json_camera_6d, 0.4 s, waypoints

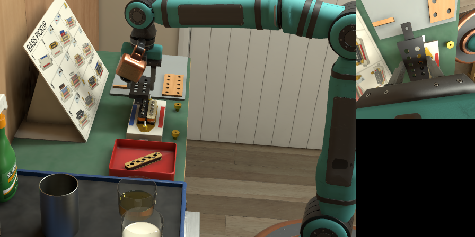R -107 -97 1705, -6 86 51, 100 7 0, 54. Camera 858, 7 -86 -50
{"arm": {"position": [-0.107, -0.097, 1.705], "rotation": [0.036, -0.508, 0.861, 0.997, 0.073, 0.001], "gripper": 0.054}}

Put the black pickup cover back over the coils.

{"arm": {"position": [-0.083, -0.057, 1.645], "rotation": [0.036, -0.500, 0.866, 0.997, 0.072, 0.000], "gripper": 0.041}}
